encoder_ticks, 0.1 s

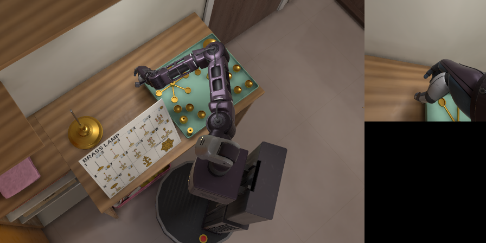R joints 68 77 -96 112 27 -60 126, 479 -372 139, 32 20 -93, 54 -84 0, 26, tips 13 13 105, 13 66 105, 5 36 62, -8 34 55, -18 33 50. Torso joints 680. Base. Camera 166 272 1688, 3 -32 -95, -96 -29 6
2824,2921,951,3323,2354,1367,3483,26,13,13,105,13,66,105,5,36,62,-8,34,55,-18,33,50,680,0,0,2048

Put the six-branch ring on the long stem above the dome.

2794,2993,957,3339,2342,1363,3548,26,13,12,105,13,66,105,5,36,62,-8,34,55,-18,33,50,680,0,0,2048
